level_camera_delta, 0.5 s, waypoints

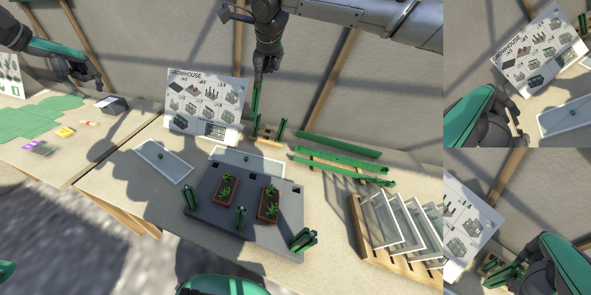R 117 184 493, 0 100 1, 36 -1 93, 9, tips 15 30 124, 15 63 125, 7 45 62, -10 43 56, -22 42 51. L -384 175 423, 0 100 0, -45 0 -89, 19, tips 15 -23 124, 15 -70 125, 7 -44 74, -10 -40 66, -21 -39 59. Base. Head 7 37. Camera 492, -1 70 72, 100 2 0

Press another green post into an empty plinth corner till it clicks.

R379566396499500500491t502519494i503481493m500500500r499500500l500500500 L500500500500500500499t500500499i500500500m500500500r500500500l501501500 B500500500
